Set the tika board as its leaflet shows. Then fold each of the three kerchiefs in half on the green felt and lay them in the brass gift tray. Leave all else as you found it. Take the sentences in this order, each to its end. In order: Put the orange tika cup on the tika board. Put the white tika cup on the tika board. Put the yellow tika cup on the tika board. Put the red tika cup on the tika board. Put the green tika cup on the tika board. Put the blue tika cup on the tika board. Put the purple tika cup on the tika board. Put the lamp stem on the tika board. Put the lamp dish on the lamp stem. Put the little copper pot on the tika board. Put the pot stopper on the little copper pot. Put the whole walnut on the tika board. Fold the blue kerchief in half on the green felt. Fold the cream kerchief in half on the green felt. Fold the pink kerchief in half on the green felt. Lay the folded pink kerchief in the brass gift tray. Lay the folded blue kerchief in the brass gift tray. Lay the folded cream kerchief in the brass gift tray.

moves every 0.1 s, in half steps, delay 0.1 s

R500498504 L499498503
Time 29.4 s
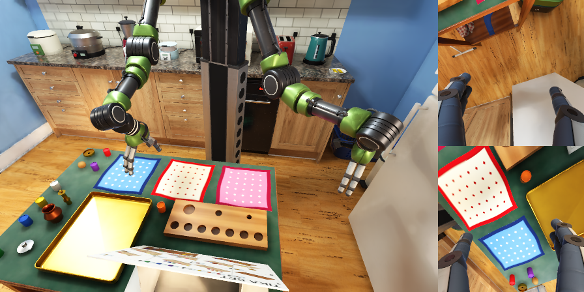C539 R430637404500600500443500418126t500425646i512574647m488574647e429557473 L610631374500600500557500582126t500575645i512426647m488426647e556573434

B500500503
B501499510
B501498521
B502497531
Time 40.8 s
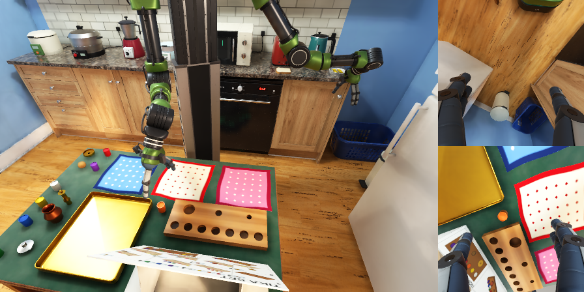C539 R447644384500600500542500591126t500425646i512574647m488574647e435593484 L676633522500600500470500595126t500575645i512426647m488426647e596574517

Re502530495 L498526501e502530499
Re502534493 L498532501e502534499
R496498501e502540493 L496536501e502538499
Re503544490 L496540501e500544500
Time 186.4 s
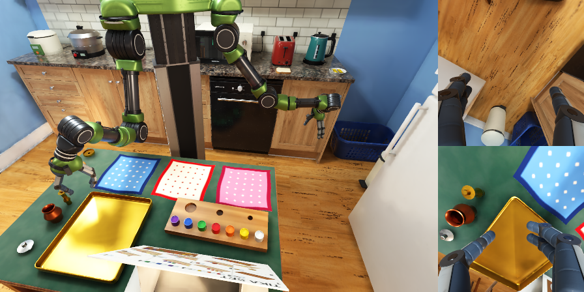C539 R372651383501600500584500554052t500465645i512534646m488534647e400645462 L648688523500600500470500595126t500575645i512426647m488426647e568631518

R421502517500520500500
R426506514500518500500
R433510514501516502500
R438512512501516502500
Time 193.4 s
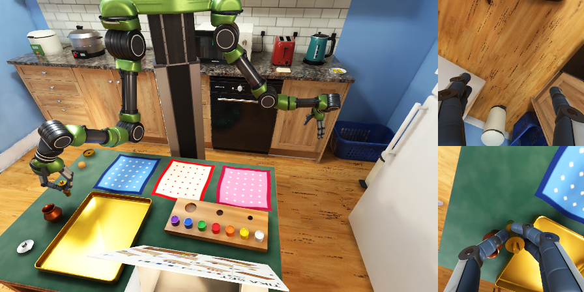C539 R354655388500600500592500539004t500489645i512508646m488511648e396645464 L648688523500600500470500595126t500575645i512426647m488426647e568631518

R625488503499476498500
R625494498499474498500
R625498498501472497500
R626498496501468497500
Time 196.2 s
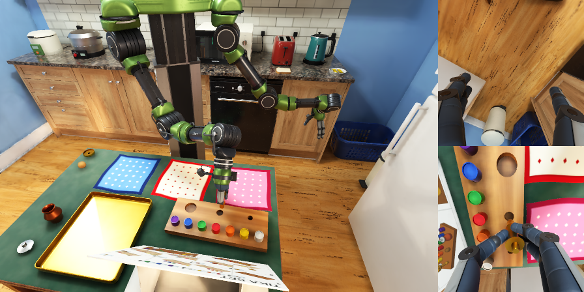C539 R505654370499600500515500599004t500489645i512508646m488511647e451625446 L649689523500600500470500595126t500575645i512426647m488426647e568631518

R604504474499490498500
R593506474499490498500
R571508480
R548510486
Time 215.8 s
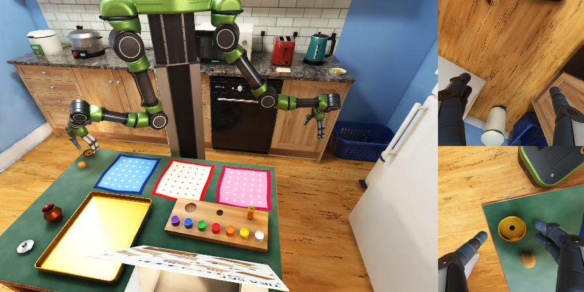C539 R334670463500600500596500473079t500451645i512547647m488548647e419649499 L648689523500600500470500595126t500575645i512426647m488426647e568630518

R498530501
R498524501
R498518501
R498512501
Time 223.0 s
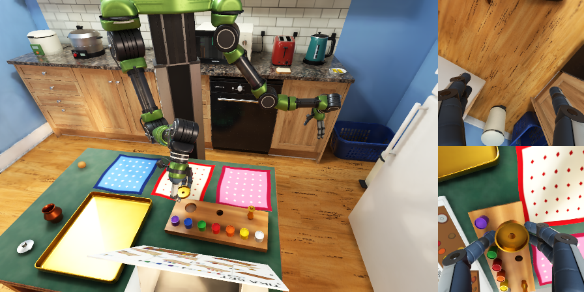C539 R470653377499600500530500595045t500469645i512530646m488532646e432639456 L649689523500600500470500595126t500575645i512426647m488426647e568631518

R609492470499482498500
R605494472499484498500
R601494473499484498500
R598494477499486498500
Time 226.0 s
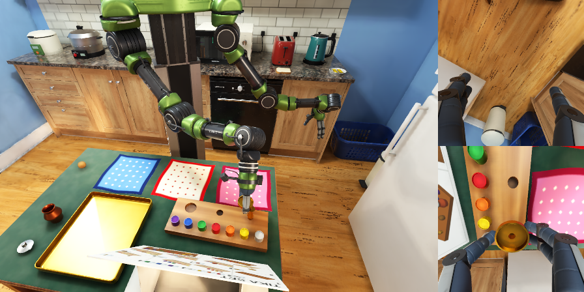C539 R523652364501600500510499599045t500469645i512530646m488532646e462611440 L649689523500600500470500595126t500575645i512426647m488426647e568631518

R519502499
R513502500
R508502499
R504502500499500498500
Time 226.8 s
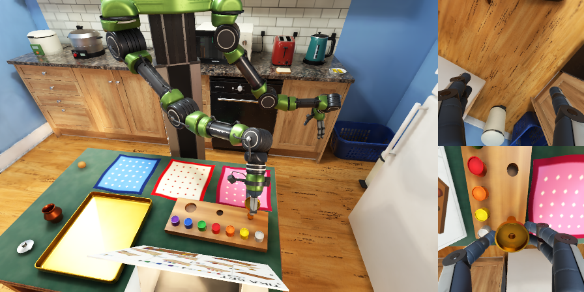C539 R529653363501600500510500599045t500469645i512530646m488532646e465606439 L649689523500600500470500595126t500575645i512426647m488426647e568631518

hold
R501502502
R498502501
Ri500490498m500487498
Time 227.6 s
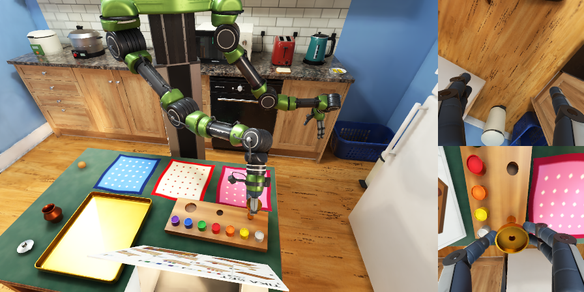C539 R529654363501600500510500599044t500469645i512528646m488532646e465606439 L648689523500600500470500595126t500575645i512426647m488426647e568631518

R492496501502500495500
R490496502
R490496502501500497500
hold
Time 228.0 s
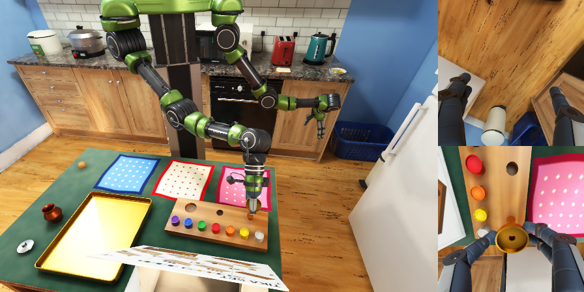C539 R528653363504600501510498599044t500469645i512528646m488532646e464607439 L649689523500600500470500595126t500575645i512426647m488426647e568631518

hold
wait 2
R494498502
hold
hold
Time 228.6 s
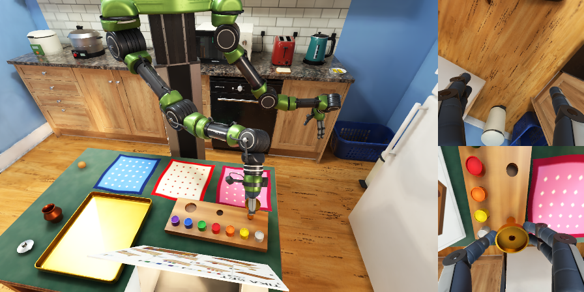C539 R528653363504600502510498599044t500469645i512528646m488532646e464608439 L649689523500600500470500595126t500575645i512426647m488426647e568631518

R494498502
R496500501
R496502501
R496502501
R497502503
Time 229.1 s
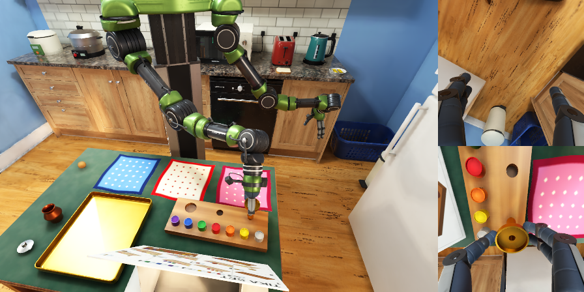C539 R527654363504600502510498599044t500469645i512528646m488532646e463609439 L649689523500600500470500595126t500575645i512426647m488426647e568631518

R497502503
hold
R498498501
hold
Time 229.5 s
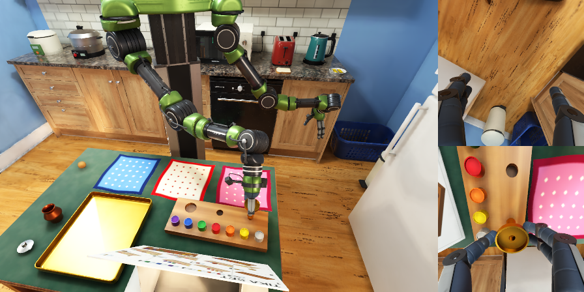C539 R527655364504600502510498599044t500469645i512528646m488532646e463609439 L649689523500600500470500595126t500575645i512426647m488426647e568631518

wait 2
R496500501
R496502501
R497504503
R499506503
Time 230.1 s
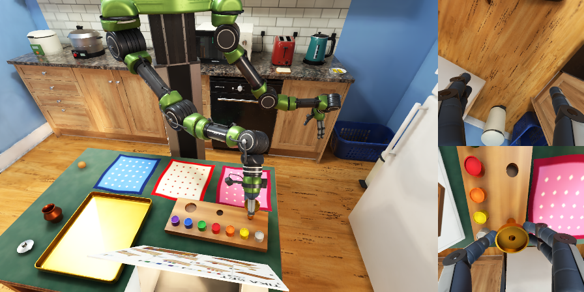C539 R527655363504600502510498599044t500469645i512528646m488532646e463609439 L649689523500600500470500595126t500575645i512426647m488426647e568631518

hold
R498504501
R496502501
R496502501
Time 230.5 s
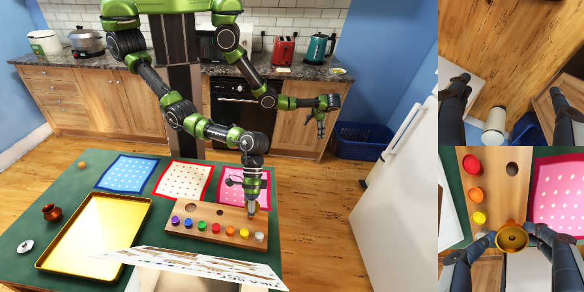C539 R527656363504600502510498599044t500469645i512528646m488532646e463609439 L649689523500600500470500595126t500575645i512426647m488426647e568631518

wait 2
Rt500511498i500493499m500489498
Rt500504500i500498500m500496500
Rt500499500i500501500m500501500
Rt500498500i500502500m500502500
Rt500497500i500503500m500503500
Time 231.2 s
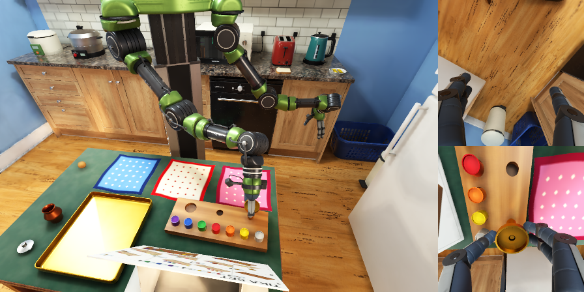C539 R527656363504600502510498599046t500468645i512529646m488534647e463609439 L648689523500600500470500595126t500575645i512426647m488426647e568631518

Rt500496500i500504500m500504500
Rt500488500i500513500m500511500
Rt500488500i500513500m500509500
Ri500511500
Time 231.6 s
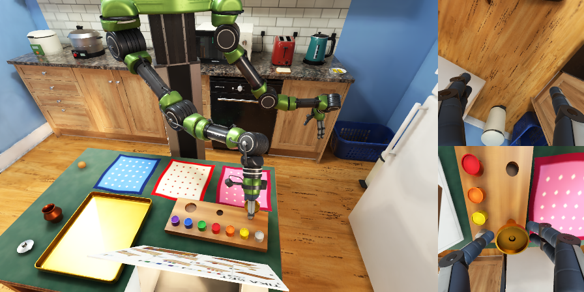C539 R527657363504600502510498599062t500460645i512537647m488541647e463609439 L649689523500600500470500595126t500575645i512426647m488426647e568631518

hold
hold
Rm500501500
R496496501
R496488501
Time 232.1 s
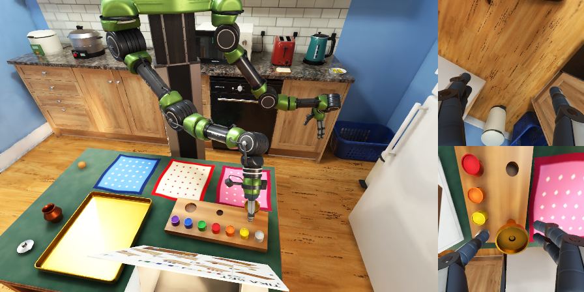C539 R527657363504600502510498599073t500454645i512545647m488545647e463609439 L649689523500600500470500595126t500575645i512426647m488426647e568631518

R496480501
R498474501
R499470503
R495466504
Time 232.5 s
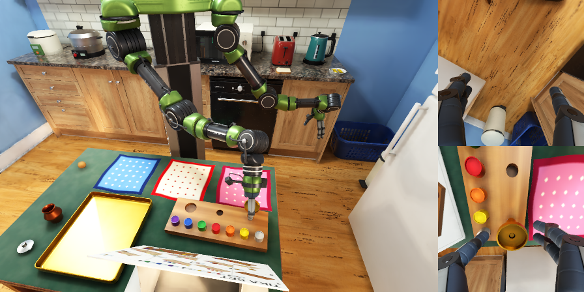C539 R527654363504600502510498599074t500454645i512545647m488545647e463609439 L649689523500600500470500595126t500575645i512426647m488426647e568631518

R491462505499500503500
R483460506498502505500
R479460508496504508500
R481470507
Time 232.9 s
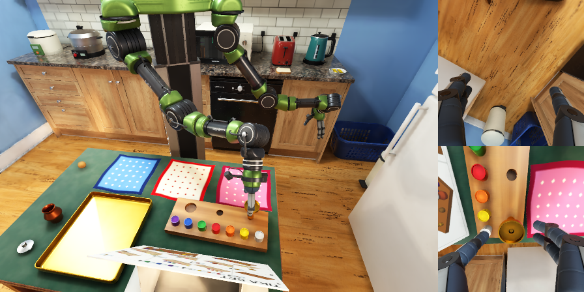C539 R526648364503600501511499599074t500454645i512545647m488545647e464608439 L649689523500600500470500595126t500575645i512426647m488426647e568631518

hold
hold
hold
hold
R484498504t500504500i500496500m500496500
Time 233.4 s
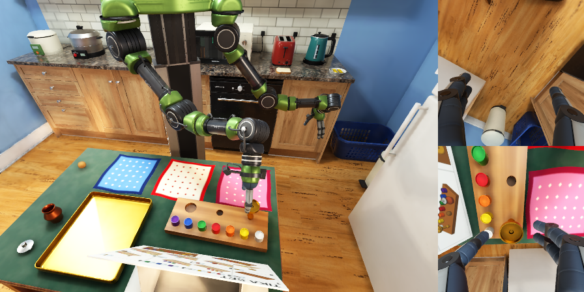C539 R524645364500600500512500599074t500454645i512545647m488545647e464609439 L649689523500600500470500595126t500575645i512426647m488426647e568631518

R467498508500502500500i500497500m500497500
R441500513500504500500i500497500m500497500
R421500517500506500500t500505500i500496500m500496500
R398502519500508500500t500501500i500499500m500499500
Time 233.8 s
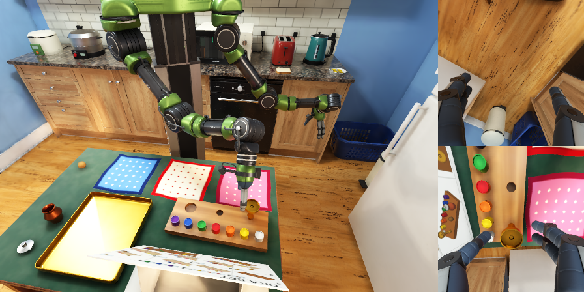C539 R521645365500600500513500599068t500457645i512542647m488542647e461612440 L649689523500600500470500595126t500575645i512426647m488426647e568631518

R384502522500510500500
R374502523501512502500t500498500
R370502525501512502500
R368504523501514502500
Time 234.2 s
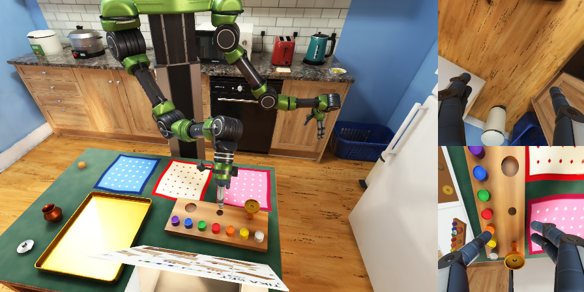C539 R501646369500600500518500598065t500458645i512541647m488541647e451623444 L648689523500600500470500595126t500575645i512426647m488426647e568631518

R367504521502514499500
R366506520502516499500
R368506517500518500500
R368506517501518502500
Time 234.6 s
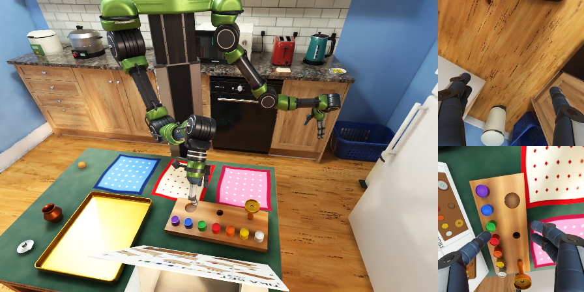C539 R480647372501600500526500596066t500458645i512541647m488541647e440632448 L648689523500600500470500595126t500575645i512426647m488426647e568631518

R367506515501518502500
R366506513501518502500
R367506511501520502500
R367506509500520500500
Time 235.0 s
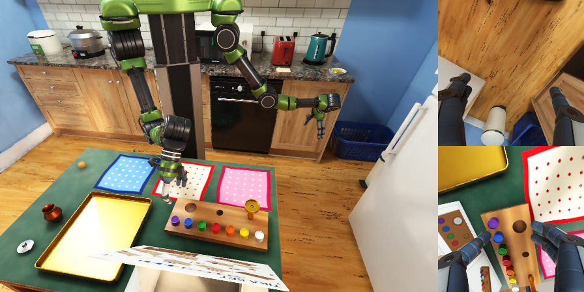C539 R460648374501600500536500593066t500458645i512541647m488541647e430638453 L648689523500600500470500595126t500575645i512426647m488426647e568631518

R367506509500522500500
R367508509500522500500
R366508507501522502500
R367506504501522502500
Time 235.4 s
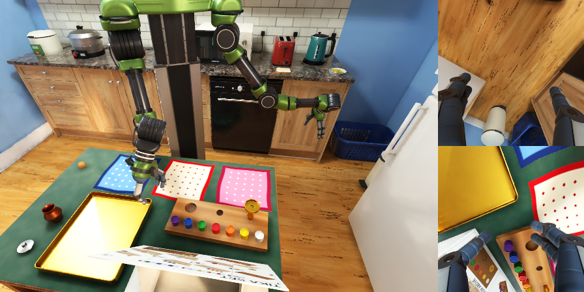C539 R439649375501600500547500588066t500458645i512541647m488541647e421642456 L648689523500600500470500595126t500575645i512426647m488426647e568631518

R367506504501522502500
R367506504500524500500
R367506504500524500500
R365506503500524500500
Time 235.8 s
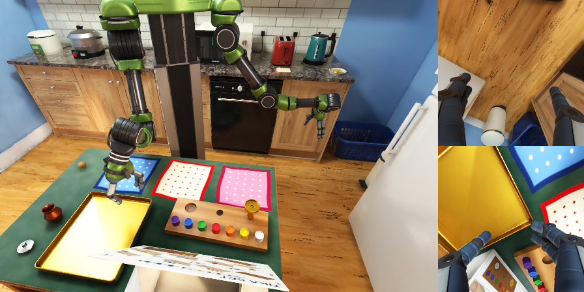C539 R418650375501600500557500582066t500458645i512541647m488541647e414644459 L648689523500600500470500595126t500575645i512426647m488426647e568631518

R363504499501526502500
R359504495501526502500
R356504491501528502500
R355504488498528501500
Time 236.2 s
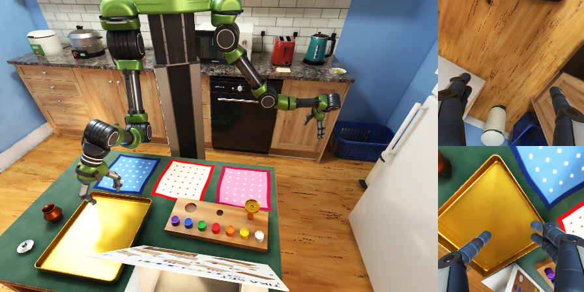C539 R396651375501600500568499573066t500458645i512541647m488541647e408644459 L648689523500600500470500595126t500575645i512426647m488426647e568631518

R355504488498530501500
R358504486498528501500
R365506486501528502500
R372506488501526502500
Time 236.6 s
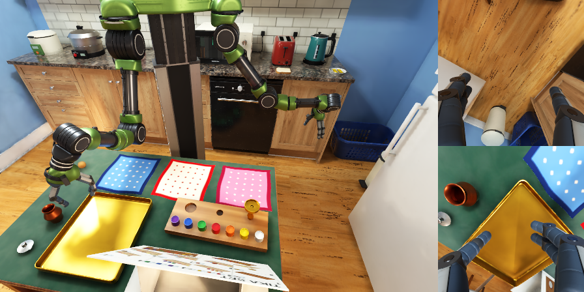C539 R373652372501600500579499561066t500458645i512541647m488541647e401642456 L648688523500600500470500595126t500575645i512426647m488426647e568631518

R381506491501526502500
R394508495498522501500
R408510498498520501500
R423512501498516501500
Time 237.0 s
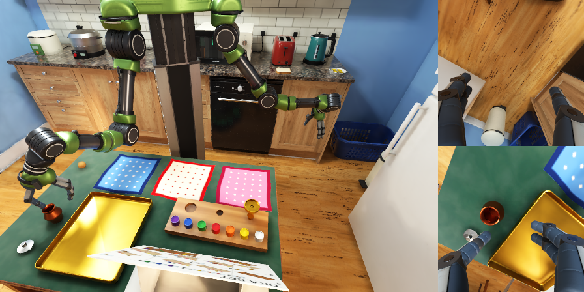C539 R355653371501600500587499550066t500458645i512541647m488541647e394640451 L648688523500600500470500595126t500575645i512426647m488426647e568631518

R441512501500512500500
R456510501501510502500
R471508502
R482504502
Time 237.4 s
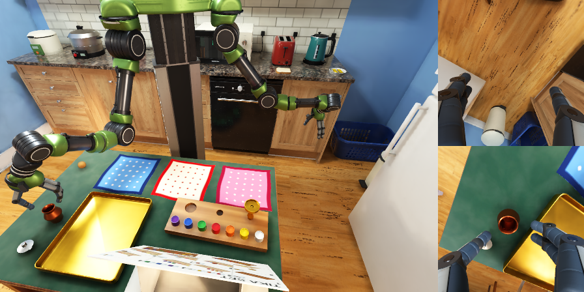C539 R346655370500600500590500544066t500458645i512541647m488541647e390638450 L648688523500600500470500595126t500575645i512426647m488426647e568631518

hold
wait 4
R501500502
R501502502
hold
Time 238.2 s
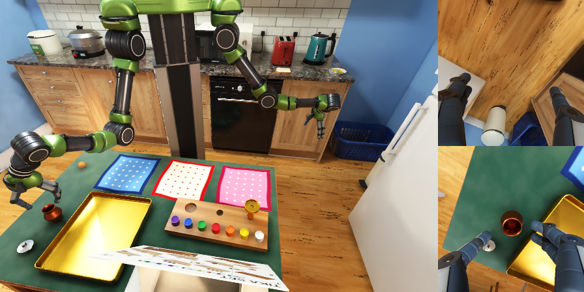C539 R344655371500600500590500543066t500458645i512541647m488541647e389638450 L648688523500600500470500595126t500575645i512426647m488426647e568631518

hold
hold
R500506500
R500512500
R500522500
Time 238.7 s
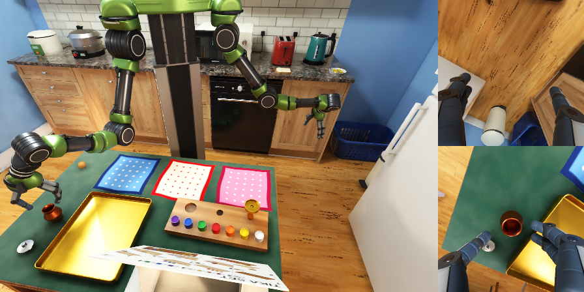C539 R344656370500600500590500543066t500458645i512541647m488541647e389638450 L648688523500600500470500595126t500575645i512426647m488426647e568631518

R498530501
R498534501
R498536501
R498534501
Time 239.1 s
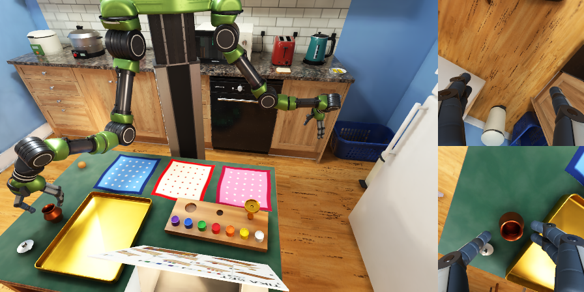C539 R344660370500600500590500543066t500458645i512541647m488541647e390639451 L648688523500600500470500595126t500575645i512426647m488426647e568631518

R499528503
R499520503
R498514501
hold
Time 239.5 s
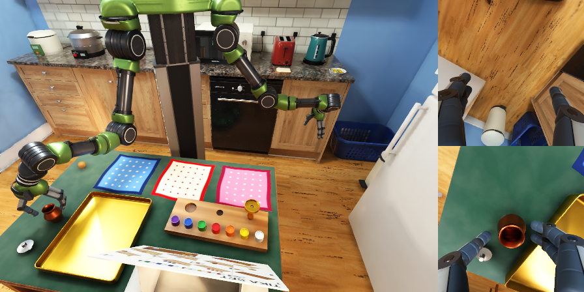C539 R344665370500600500590500543066t500458645i512541647m488541647e391640453 L648688523500600500470500595126t500575645i512426647m488426647e568631518

hold
hold
Rt500504500i500496500m500496500
Rt500505500i500495500m500495500
Rt500505500i500495500m500495500
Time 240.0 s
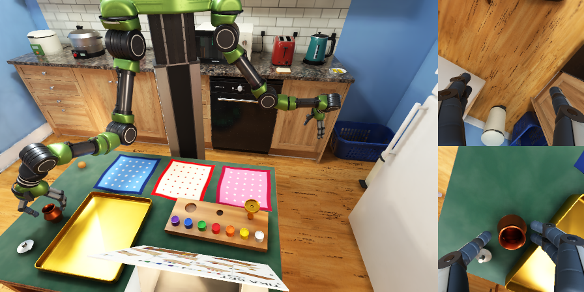C539 R344666370500600500590500543063t500459645i512539647m488539647e391640453 L648688523500600500470500595126t500575645i512426647m488426647e568631518

Rt500505500i500495500m500495500
Rt500505500i500495500m500495500
Rt500505500i500495500m500495500
Rt500505500i500495500m500495500
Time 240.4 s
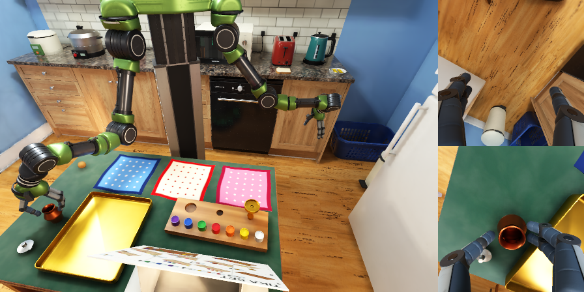C539 R344666370500600500590500543051t500465645i512534647m488534647e391640453 L648688523500600500470500595126t500575645i512426647m488426647e568631518

Rt500505500i500495500m500495500
Rt500505500i500495500m500495500
Rt500505500i500495500m500495500
Rt500505500i500495500m500495500
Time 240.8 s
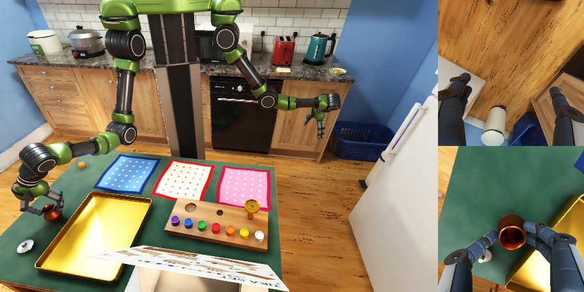C539 R344666370500600500590500543041t500470645i512529647m488529647e391640453 L648688523500600500470500595126t500575645i512426647m488426647e568631518

Rt500505500i500495500m500495500
Rt500499500i500498500m500499500
Rt500505499i500496499m500495499
R499500503t500511496i500492497m500491497
Rt500516494i500489496m500488496
